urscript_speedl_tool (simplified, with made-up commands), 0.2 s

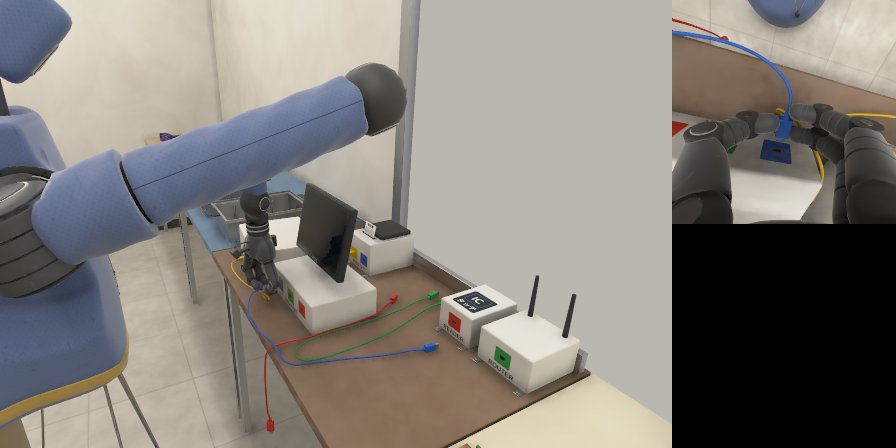R -203 618 1060, 2 100 4, -63 -2 77, 10, tips 0 -17 158, 15 15 160, -15 17 159. Base. Camera 658, 0 37 93, 100 0 0

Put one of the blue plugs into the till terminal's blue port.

speedl(in_tool([-0.019, -0.001, 0.001, 0.00, 0.00, 0.04]), a=5)
rq_move(255)
set_thumb([0.000, 0.000, 0.000])
set_index([0.000, 0.000, 0.000])
set_middle([0.000, 0.000, 0.000])
set_base([0.000, 0.000, 0.00])
